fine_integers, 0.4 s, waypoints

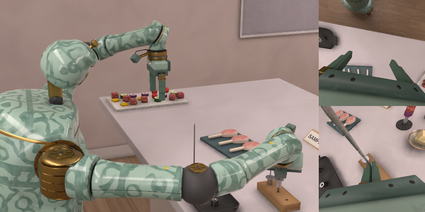R 721 -135 87, 33 62 -71, 88 -47 0, 3. L 478 319 223, 0 0 -100, 0 100 0, 110. Base. Camera 36 -1315 734, 25 92 -32, 96 -27 -1
72119,-13513,8705,-22170,-13315,-9224,292,47818,31910,22274,13,-31401,1,11000,0,0,0

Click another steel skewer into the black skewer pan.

66130,-11180,11969,-22819,-12584,-9488,0,47783,31926,22284,12,-31412,2,11000,-7,0,1
